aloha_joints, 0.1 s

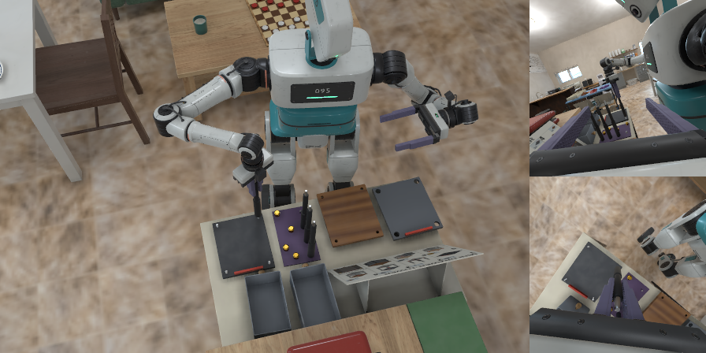R joints 94 56 -81 119 -81 99 -156, 384 -230 213, -1 0 -100, -64 77 1, 17. L joints -15 31 48 132 -46 92 -57, 264 216 334, 20 -98 -7, -96 -18 -19, 128. Torso joints 339. Base. Camera 1310 -186 1819, -52 -1 -85, 4 100 -3
[-0.268, 0.547, 0.841, 2.306, -0.802, 1.600, -0.991, 1.00, 1.641, 0.981, -1.419, 2.080, -1.421, 1.736, -2.721, 0.13, 0.339, 0.000, 0.000, 0.000]

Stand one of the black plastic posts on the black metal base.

[-0.268, 0.548, 0.841, 2.306, -0.802, 1.600, -0.991, 1.00, 1.633, 0.979, -1.424, 2.083, -1.435, 1.728, -2.716, 0.00, 0.339, 0.000, 0.000, 0.000]
